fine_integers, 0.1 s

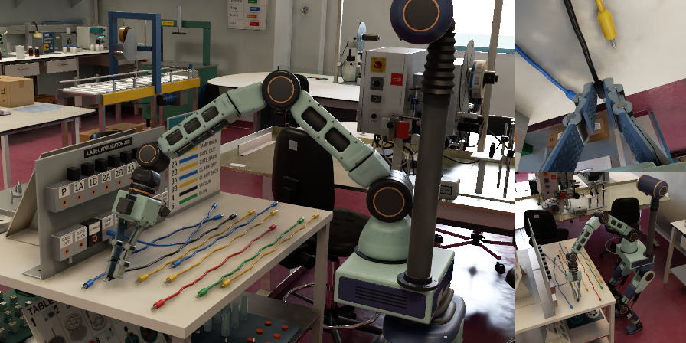R 587 335 46, 7 46 -88, -99 12 -1, 13. Base. Camera -333 1477 678, 42 -87 -26, -89 -44 3
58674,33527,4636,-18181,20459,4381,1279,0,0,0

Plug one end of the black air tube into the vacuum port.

59080,30375,7654,-15655,22182,3745,40,-11,-6,0
